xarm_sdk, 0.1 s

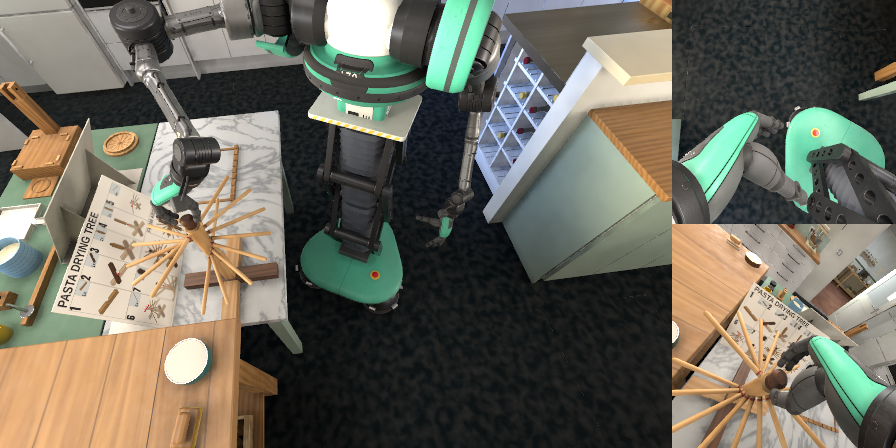R 477 -264 1124, 1 -1 -100, 40 -92 1, 36, tips 15 22 124, 23 72 125, 6 74 125, -10 42 58, -22 41 53. L -1 282 657, -5 -69 -72, -48 -62 62, 96, tips 15 12 123, 21 -106 124, 4 -106 125, -13 -107 122, -28 -104 102. Base. Camera 698 232 1718, -48 -23 -85, -39 92 -3
right.set_servo_cartesian([476.7, -264.3, 1123.6, 179.6, -0.2, 23.4])
right.set_gripper_position(322)
right.move_thumb(15.2, 21.6, 124.0)
right.move_index(23.4, 71.5, 125.3)
right.move_middle(5.7, 74.3, 125.4)
right.move_ring(-10.4, 41.6, 58.5)
right.move_little(-22.3, 40.8, 53.1)
left.set_servo_cartesian([-0.6, 282.3, 657.2, 139.2, -17.4, -23.6])
left.set_gripper_position(850)
left.move_thumb(15.1, 12.0, 123.1)
left.move_index(21.1, -105.7, 124.2)
left.move_middle(4.0, -106.2, 125.3)
left.move_ring(-12.5, -106.9, 121.6)
left.move_little(-28.1, -104.4, 102.2)
base.move(0.0, 0.0, 0.0)

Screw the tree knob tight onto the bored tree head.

right.set_servo_cartesian([475.8, -263.9, 1123.4, 179.6, -0.2, 47.9])
right.set_gripper_position(344)
right.move_thumb(15.3, 20.1, 123.9)
right.move_index(23.3, 73.6, 125.6)
right.move_middle(6.5, 73.9, 125.4)
right.move_ring(-10.4, 40.8, 63.2)
right.move_little(-21.3, 40.8, 56.1)
left.set_servo_cartesian([-0.7, 282.2, 657.3, 139.3, -17.4, -23.6])
left.move_thumb(15.0, 12.0, 123.1)
left.move_index(21.1, -105.6, 124.2)
base.move(-0.1, -0.1, 0.0)
